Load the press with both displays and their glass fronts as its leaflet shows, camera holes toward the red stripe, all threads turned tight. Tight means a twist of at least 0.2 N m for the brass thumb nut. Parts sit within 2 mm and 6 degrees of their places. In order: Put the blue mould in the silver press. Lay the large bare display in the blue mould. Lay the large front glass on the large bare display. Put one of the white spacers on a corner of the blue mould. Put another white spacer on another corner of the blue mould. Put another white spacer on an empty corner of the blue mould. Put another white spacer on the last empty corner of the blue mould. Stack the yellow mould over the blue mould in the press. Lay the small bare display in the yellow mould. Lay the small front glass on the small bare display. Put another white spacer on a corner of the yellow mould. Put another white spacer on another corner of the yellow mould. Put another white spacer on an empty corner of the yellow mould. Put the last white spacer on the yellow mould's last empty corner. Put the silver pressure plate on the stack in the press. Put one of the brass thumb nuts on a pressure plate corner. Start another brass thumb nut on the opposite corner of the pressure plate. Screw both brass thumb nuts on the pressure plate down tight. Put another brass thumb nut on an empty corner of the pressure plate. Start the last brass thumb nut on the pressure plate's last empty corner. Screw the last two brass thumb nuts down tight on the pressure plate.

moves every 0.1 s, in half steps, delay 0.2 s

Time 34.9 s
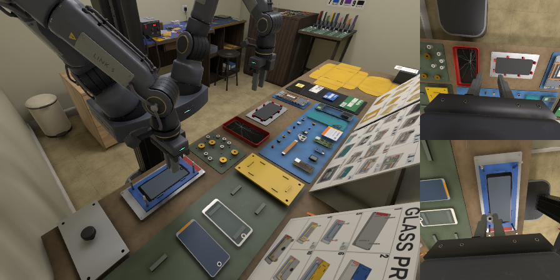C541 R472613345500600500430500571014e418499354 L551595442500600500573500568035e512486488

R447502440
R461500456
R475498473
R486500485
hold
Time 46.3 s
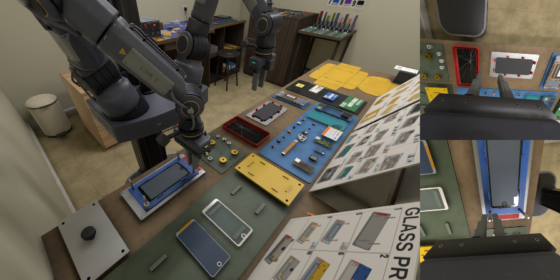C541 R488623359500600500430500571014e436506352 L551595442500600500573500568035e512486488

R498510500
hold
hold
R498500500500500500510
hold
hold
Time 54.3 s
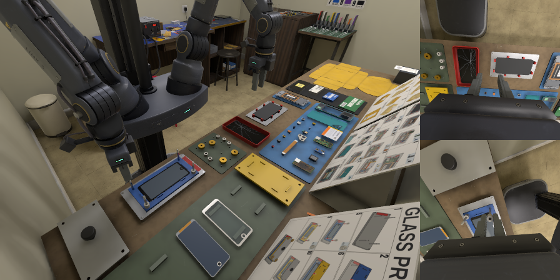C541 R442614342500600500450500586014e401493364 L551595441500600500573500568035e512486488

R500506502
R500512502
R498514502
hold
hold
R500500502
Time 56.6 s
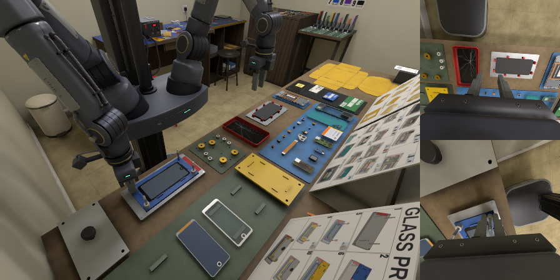C541 R442629342500600500450500586015e409500352 L551595441500600500573500568035e512486488

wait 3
R500490500
R500478500
R498458500
R498442502
R503430508
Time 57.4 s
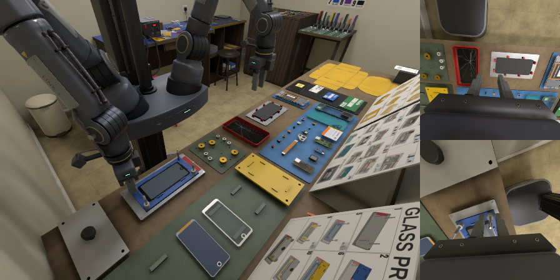C541 R442627342500600500450500586024e407499354 L551595441500600500573500568035e512486488

R512430515500502500500
R527440527500504500500
R543454541500506500500
R559472562500510500500
R573486576500514500500
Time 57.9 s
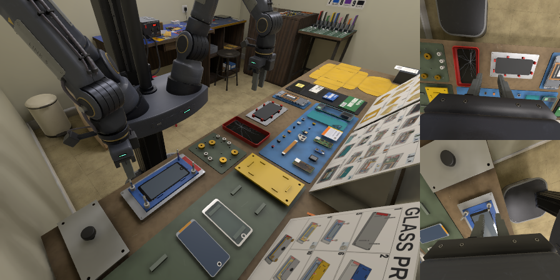C541 R445611345500600500451500587024e400491366 L551595442500600500573500568035e512486488

R584494587500516500500
R591498592502516500500
R596500598502516500500
R594500598500516500500
R593498596500516498500
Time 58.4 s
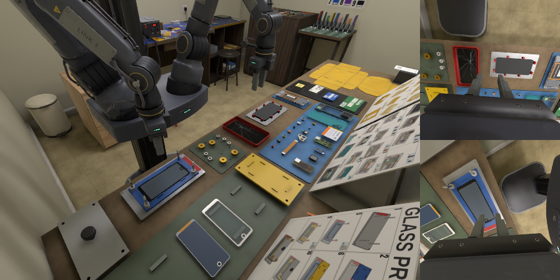C541 R467607366500600500463500593024e416491365 L551595441500600500573500568035e512486488

R593498596502516498500
R595498596502518500500
R591500592500516500500
R587504589500516498500
R575510578502514498500
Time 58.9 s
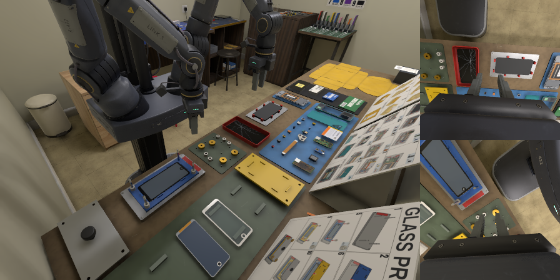C541 R490607388500600500475500597024e437494369 L551595442500600500573500568035e512486488

R559520562502510498500e569530526
R543534545500508498500
R525546527
R514552515
R505550506
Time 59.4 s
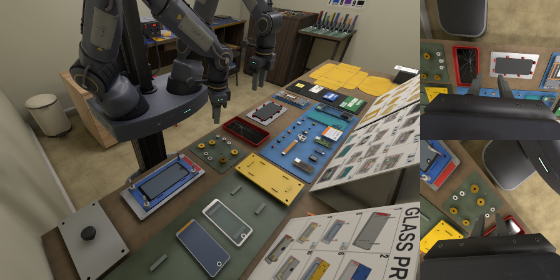C541 R509613407500600499487500599024e459502379 L551595442500600500573500568035e512486488

R500544500502500500500
R498530498
R498518498
hold
hold
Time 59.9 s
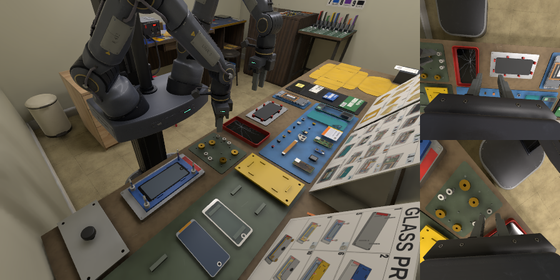C541 R510623408500600500487500599024e466507380 L551595442500600500573500568035e512486488

hold
R498520500500510500500
R498540498500518500500
R498544498
R498532500500506498500
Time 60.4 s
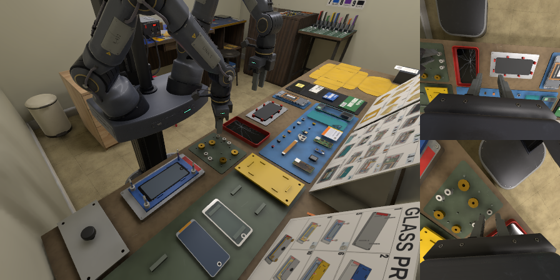C541 R510625408500600500489500599024e467507380 L551595442500600500573500568035e512486488

R498518500
hold
hold
R498498500500500500486
hold
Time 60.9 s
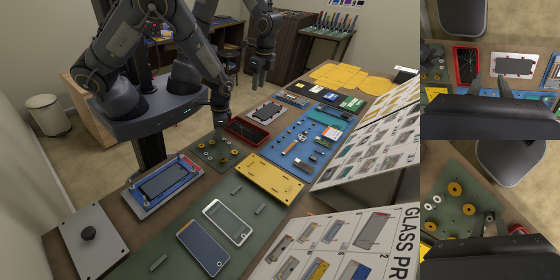C541 R510633408500600500496500600024e471511383 L551595442500600500573500568035e512486488

R498498500
hold
hold
hold
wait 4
R498488500500500500496
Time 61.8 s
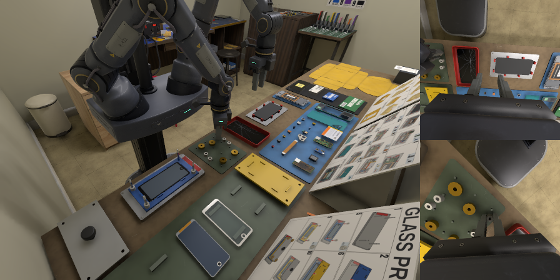C541 R510633408500600500496500600014e471511382 L551595442500600500573500568035e512486488

R496476498
R491458495
R485444488
R471434475
R457432461
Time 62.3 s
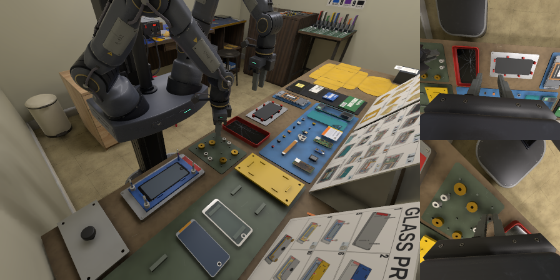C541 R509627407500600500496500600014e468508382 L551595442500600500573500568035e512486488

R437444443
R423460428
R414482417
R409496412
R414502419
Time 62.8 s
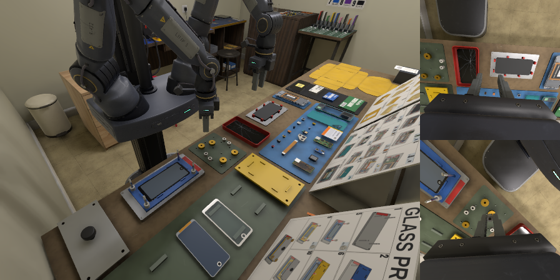C541 R495613394501600500496500600014e449497374 L551595442500600500573500568035e512486488

R424502430
R439502443
R457502459
R473502475
R485500488
